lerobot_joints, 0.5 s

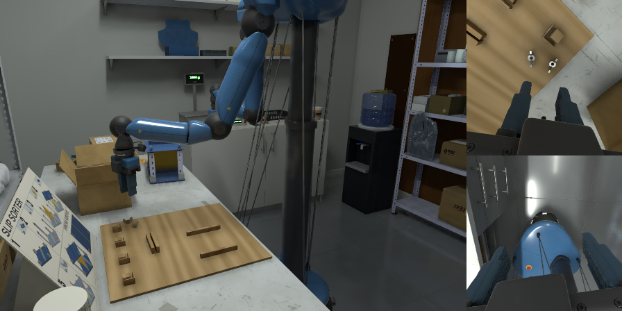R joints 52 -9 121 0 -112 0, 260 -442 187, 0 0 -100, -78 -62 0, 94. L joints 13 16 82 0 -99 42, 525 319 139, -1 0 -100, 82 -57 0, 34. Torso joints 774. Base. Camera 146 1368 573, 1 -96 -28, -100 -1 0
{"right_j1.pos": 51.6, "right_j2.pos": -8.8, "right_j3.pos": 121.2, "right_j4.pos": -0.1, "right_j5.pos": -112.3, "right_j6.pos": -0.1, "right_grip.pos": 100, "left_j1.pos": 13.2, "left_j2.pos": 16.5, "left_j3.pos": 82.2, "left_j4.pos": 0.1, "left_j5.pos": -99.0, "left_j6.pos": 42.0, "left_grip.pos": 36, "t1.pos": 774.3, "forward.pos": 0.0, "left.pos": 0.0, "turn_left.pos": 0.0}

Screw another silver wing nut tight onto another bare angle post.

{"right_j1.pos": 51.6, "right_j2.pos": -8.8, "right_j3.pos": 121.1, "right_j4.pos": -0.1, "right_j5.pos": -112.3, "right_j6.pos": -0.1, "right_grip.pos": 100, "left_j1.pos": 16.5, "left_j2.pos": 14.6, "left_j3.pos": 74.3, "left_j4.pos": -0.1, "left_j5.pos": -88.9, "left_j6.pos": 47.8, "left_grip.pos": 36, "t1.pos": 774.3, "forward.pos": -0.1, "left.pos": 0.0, "turn_left.pos": 0.0}
